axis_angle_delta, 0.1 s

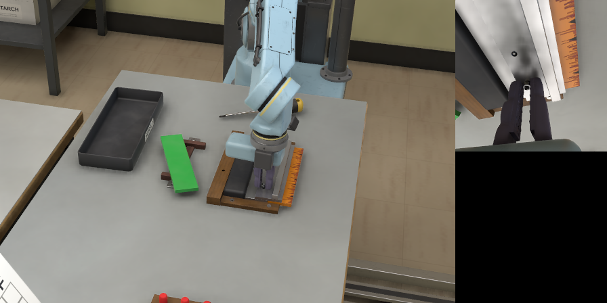R 655 107 33, 0 0 -100, 9 100 0, 9. Camera 1795 258 903, -80 -16 -57, -21 98 3

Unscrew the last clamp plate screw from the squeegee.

position: -0.2 0.0 0.0; rotation: 0.00 0.00 1.00 27.0; gripper: 0.8
